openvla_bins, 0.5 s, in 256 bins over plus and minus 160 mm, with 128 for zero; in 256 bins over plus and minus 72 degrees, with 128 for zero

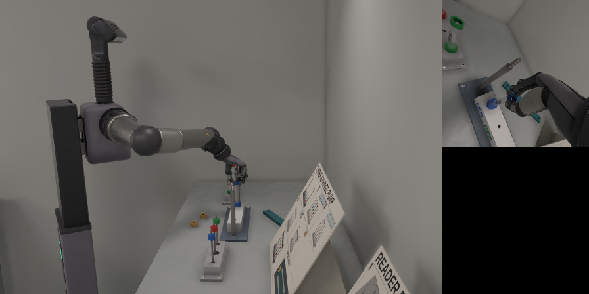R 54 127 1622, 2 98 21, 95 -9 30, 9, tips 11 28 104, 21 48 106, 5 52 105, -9 36 47. Base. Camera 604, -4 -98 -21

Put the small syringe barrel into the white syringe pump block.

128 128 128 132 215 147 0 127 120 131 129 133 129 128 134 130 128 128 128 128 128 128
